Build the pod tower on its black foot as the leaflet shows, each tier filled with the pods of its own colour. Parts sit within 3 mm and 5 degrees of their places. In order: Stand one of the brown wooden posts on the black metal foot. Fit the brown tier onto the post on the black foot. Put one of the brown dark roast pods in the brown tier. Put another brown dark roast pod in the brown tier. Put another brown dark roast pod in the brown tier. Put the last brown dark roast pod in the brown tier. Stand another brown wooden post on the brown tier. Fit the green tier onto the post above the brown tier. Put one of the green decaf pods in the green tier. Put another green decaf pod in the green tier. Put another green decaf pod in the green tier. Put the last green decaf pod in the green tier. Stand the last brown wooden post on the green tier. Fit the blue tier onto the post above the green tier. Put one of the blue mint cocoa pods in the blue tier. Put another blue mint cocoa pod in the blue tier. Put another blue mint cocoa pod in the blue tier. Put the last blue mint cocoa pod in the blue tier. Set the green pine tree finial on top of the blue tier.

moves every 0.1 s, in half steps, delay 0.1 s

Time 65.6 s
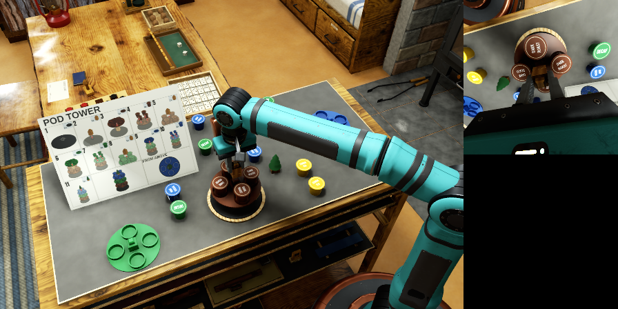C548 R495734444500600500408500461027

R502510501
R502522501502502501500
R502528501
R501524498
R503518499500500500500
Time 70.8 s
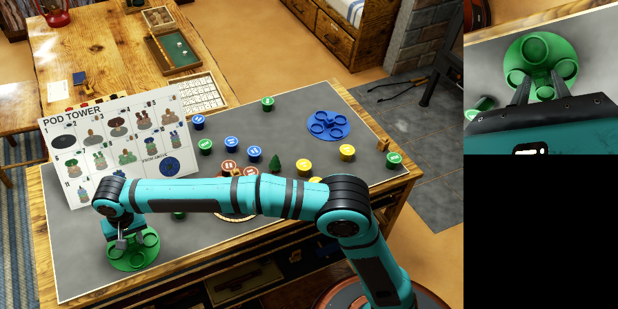C548 R420766401500600500408500461042

R502498501500500500479
hold
hold
hold
hold
R503496499500500500492
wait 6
R503478499
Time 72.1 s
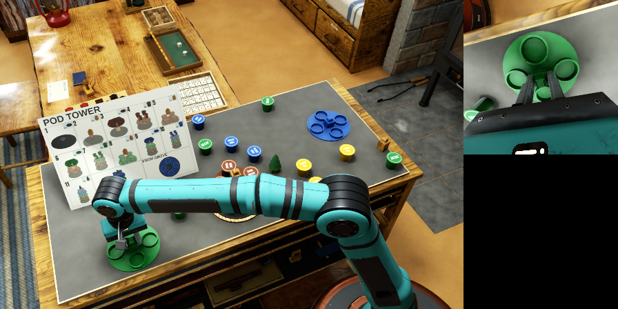C548 R419767401500600500408500461027

R508456501
R531428515
R560408532
R593400552
R617404563
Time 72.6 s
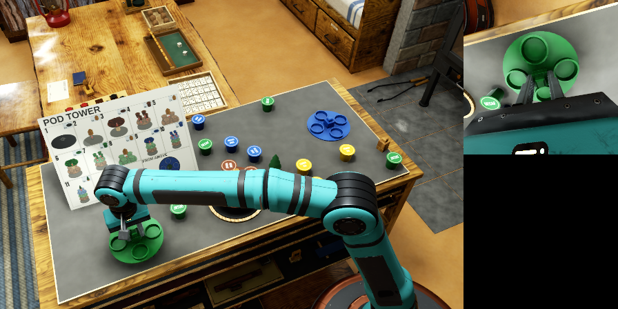C548 R425756404500600500408500461027

R632412573
R638418574
R641418577
R641420577
R643422578
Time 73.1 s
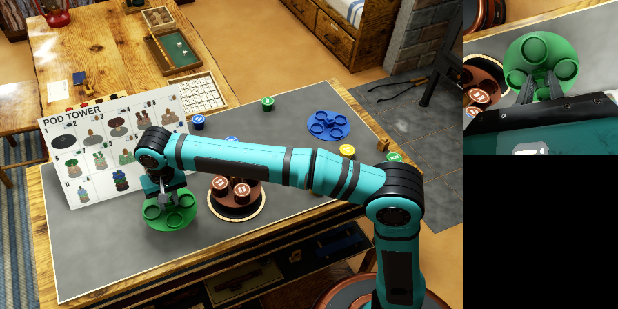C548 R451739419500600500408500461027

R643426578
R647434580
R646444581
R641462577
R626478571
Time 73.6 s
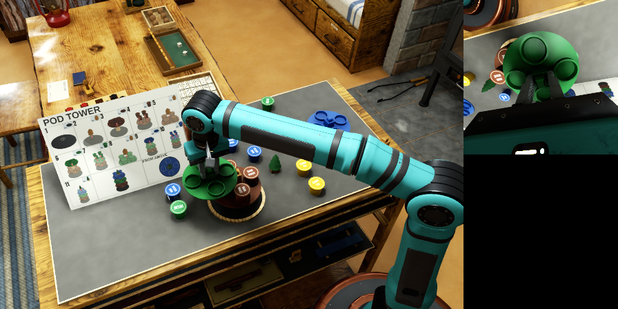C548 R480726435500600500408500461027

R594500551
R560512532
R531516515
hold
hold
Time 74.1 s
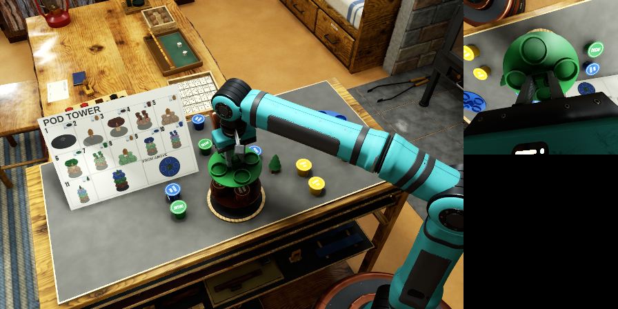C548 R495727443500600500408500461027

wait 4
R502504501
R502512501499502502500
R502518501
R503518499
R503516499
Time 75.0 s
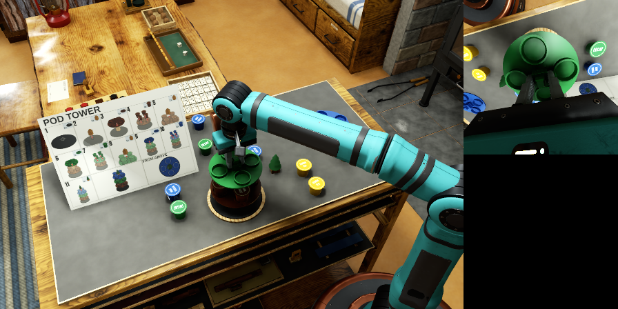C548 R495729444500600500408500462027

R503516499
R503516499
R503516499
R503514499
R503512499
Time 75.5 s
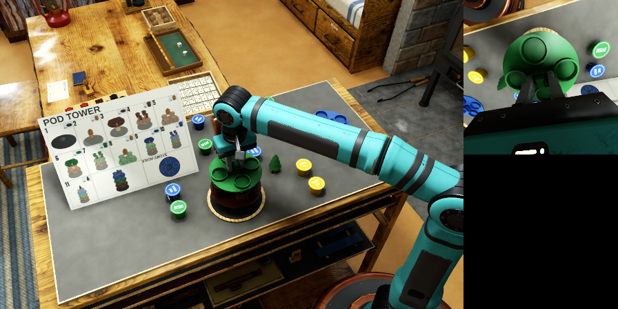C548 R495733444500600500408500462027

hold
hold
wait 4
R501498498
hold
hold
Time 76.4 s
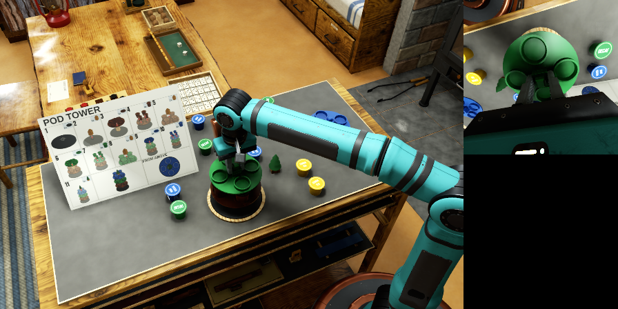C548 R495735444500600500408500462027

R503500499500500500515
hold
hold
hold
R503486499
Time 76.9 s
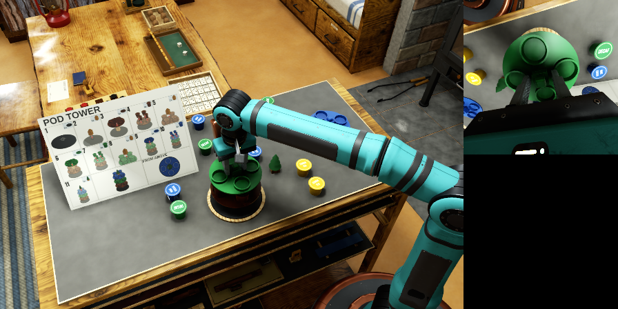C548 R495735444500600500408500462042

R504466500
R495442496
R476424490500498500500
R442430478500494500500
R402456464500492500500
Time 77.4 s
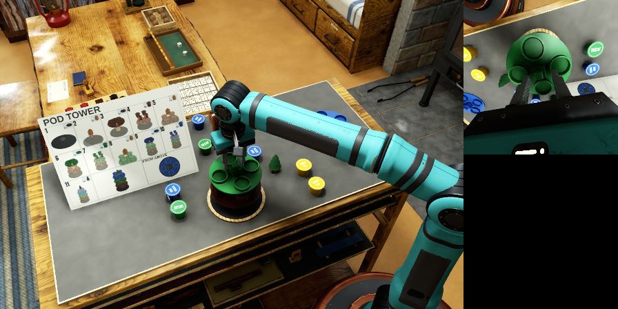C548 R493726443500600500408500461042

R371492451500488500525
R353528446500488500500
R355562447500486500500
R368594452500486500500
R393616459499486502500
